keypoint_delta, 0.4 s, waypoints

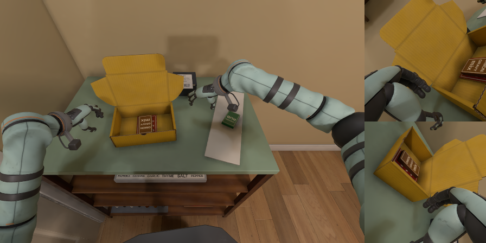R 80 424 450, 4 96 26, -96 -4 27, 68, tips 13 -1 104, 18 79 105, 4 80 106. L -287 418 354, 8 94 33, -21 34 -91, 36, tips 12 -15 104, 18 -64 105, 3 -63 105. Base. Camera 542, 1 76 65, 100 -1 0

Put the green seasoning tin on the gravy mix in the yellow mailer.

R627523522511501472520501517t500500500i500500500m500500500 L501500500498501496500498504t499500500i500500500m500500500 B500500500
